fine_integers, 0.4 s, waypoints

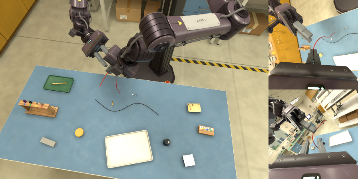R 540 265 338, -1 99 -13, 77 -8 -63, 27. L 561 320 354, 28 -50 -82, -40 71 -58, 2. Camera 719 678 895, -30 -38 -88, -81 59 2
53953,26456,33808,-15718,-7448,-6491,2699,56084,32041,35409,-7253,27629,-8764,171

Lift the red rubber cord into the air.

53835,29371,33606,-15931,-7112,-6274,2699,56078,32073,35403,-7253,27627,-8766,301
